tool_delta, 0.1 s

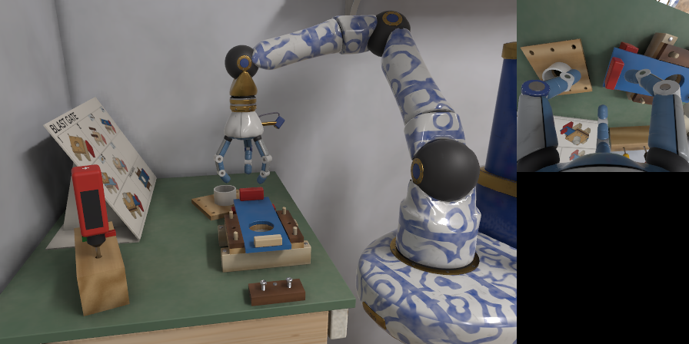R -35 292 873, 0 100 -4, -12 -3 -99, 73, tips 0 -45 146, 38 22 147, -39 22 146. Base. Camera 1248, 0 31 95, 100 1 0

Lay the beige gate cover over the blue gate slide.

R478474497501499530501t500500500i501500500m499500500
